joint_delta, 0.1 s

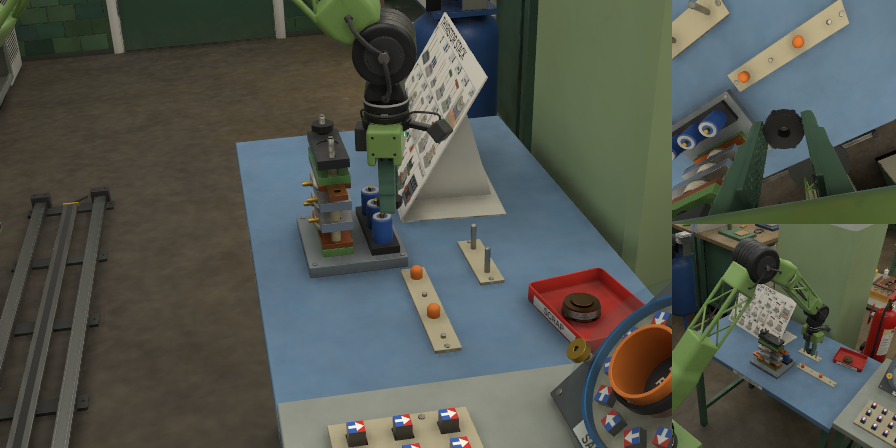R joints 13 36 101 0 42 4, 833 -176 168, 0 -1 -100, -29 -96 0, 35. Torso joints 610. Base. Camera 592 -1401 793, 11 88 -46, 99 -16 -5

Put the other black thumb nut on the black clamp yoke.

R484477513506513427465 B500500500
